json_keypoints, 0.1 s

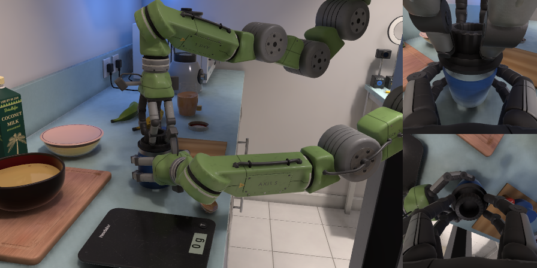R 651 0 127, 0 0 -100, 18 -98 0, 52, tips 19 -34 146, 18 34 146, -18 34 146, -18 -35 146. L 650 2 51, 25 -93 -28, -96 -26 0, 76, tips 18 46 146, 18 -46 146, -18 -47 147, -18 47 146. Base. Camera 745 843 437, -22 -91 -34, -97 22 4
{"right": {"points": [650.8, 0.1, 246.6, 644.5, 35.8, 126.6, 657.7, -35.2, 126.5], "thumb": [18.6, -34.4, 146.4], "index": [18.4, 33.8, 146.2], "middle": [-18.4, 33.9, 146.5], "ring": [-18.4, -34.6, 146.4]}, "left": {"points": [619.7, 112.8, 84.8, 603.9, -11.0, 51.3, 696.2, 14.1, 51.6], "thumb": [18.1, 45.7, 146.3], "index": [18.4, -45.9, 146.4], "middle": [-18.4, -47.4, 146.6], "ring": [-18.4, 47.2, 146.4]}, "base": [0.0, 0.0, 0.000]}

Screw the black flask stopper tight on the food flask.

{"right": {"points": [650.9, 0.2, 246.7, 634.3, 32.2, 126.7, 667.6, -31.4, 126.6], "thumb": [18.2, -34.6, 146.4], "index": [18.4, 33.6, 146.3], "middle": [-18.4, 33.6, 146.5], "ring": [-18.4, -33.7, 146.4]}, "left": {"points": [618.9, 113.0, 84.5, 610.5, -8.8, 51.1, 688.3, 12.3, 51.7], "thumb": [17.8, 15.8, 140.5], "index": [19.4, 2.1, 132.4], "middle": [-17.4, 0.8, 133.6], "ring": [-17.4, -1.6, 133.5]}}
